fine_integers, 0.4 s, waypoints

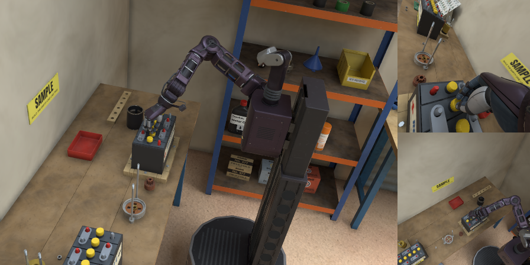R 492 63 983, 1 1 -100, 76 64 1, 2, tips 12 32 105, 20 46 105, 5 47 105, -8 34 56, -18 33 50. Base. Camera 231 1407 2011, 4 -80 -59, -98 -15 13
49221,6308,98278,13238,28458,129,216,1228,3180,10500,2023,4631,10524,509,4680,10500,-827,3380,5569,-1813,3277,5026,0,0,0

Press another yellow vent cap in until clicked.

49087,6169,96775,13265,28490,48,230,1312,3228,10385,2003,4690,10528,529,4704,10537,-832,3309,5521,-1801,3282,5023,-6,1,1
